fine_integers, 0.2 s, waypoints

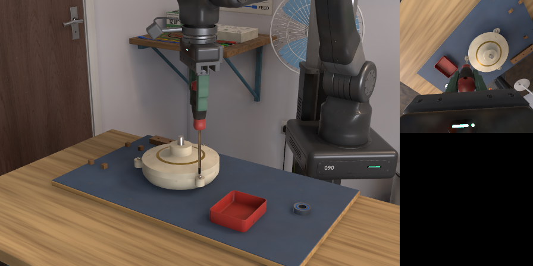R 468 -458 225, 0 0 -100, -97 -26 0, 31. Camera 1434 -517 529, -93 6 -36, 6 100 1
46781,-45774,22527,24889,-19141,13,3149

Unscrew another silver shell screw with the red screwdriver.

46502,-45810,22517,19465,-24525,14,2176
